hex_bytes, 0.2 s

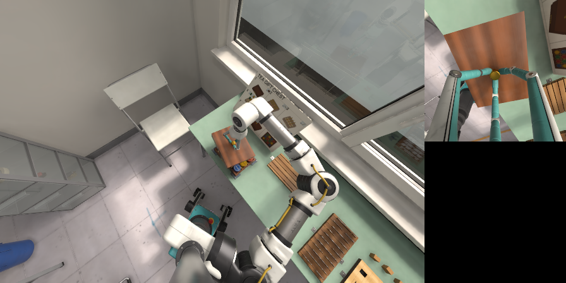R 119 762 284, 0 100 0, 94 0 -35, 19, tips 0 -16 199, 12 8 199, -14 8 199. Base. Camera 907, 0 93 36, 100 0 0

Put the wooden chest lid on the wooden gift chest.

7358E285280981466AE0C800800800800800800800800800800800800
